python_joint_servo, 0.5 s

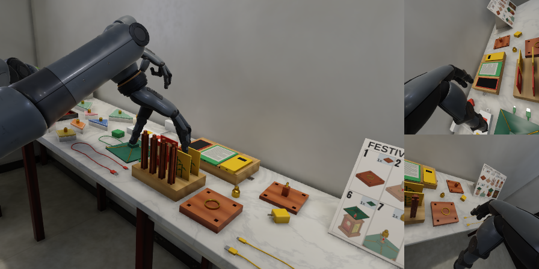R joints 75 66 -44 105 -110 90 -128, 553 -118 266, 0 0 -100, 100 0 0, 96, tips 17 -13 122, 29 106 124, 6 107 125, -18 107 121. L joints 27 69 11 122 69 -101 33, 521 361 298, 0 0 -100, -100 0 0, 86, tips 17 5 124, 28 -97 125, 6 -98 125, -13 -40 67. Torso joints 572. Base. Camera 552 -748 537, 15 92 -36, 99 -12 10
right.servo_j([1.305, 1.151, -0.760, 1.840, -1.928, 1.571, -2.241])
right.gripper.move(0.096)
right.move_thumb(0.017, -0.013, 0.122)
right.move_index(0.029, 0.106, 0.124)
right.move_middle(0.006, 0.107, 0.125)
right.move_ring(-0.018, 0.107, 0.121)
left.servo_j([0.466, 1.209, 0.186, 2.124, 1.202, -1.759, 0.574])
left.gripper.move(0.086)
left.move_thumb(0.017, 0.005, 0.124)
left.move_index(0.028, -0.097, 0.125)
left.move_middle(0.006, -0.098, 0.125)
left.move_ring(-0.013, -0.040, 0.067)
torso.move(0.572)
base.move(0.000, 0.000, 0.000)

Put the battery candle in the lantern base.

right.servo_j([1.305, 1.151, -0.760, 1.841, -1.928, 1.571, -2.241])
left.servo_j([0.141, 1.138, 0.451, 2.088, 1.173, -1.676, 0.328])
left.gripper.move(0.051)
left.move_thumb(0.018, -0.020, 0.123)
left.move_index(0.027, -0.081, 0.125)
left.move_middle(0.006, -0.082, 0.124)
left.move_ring(-0.013, -0.040, 0.065)
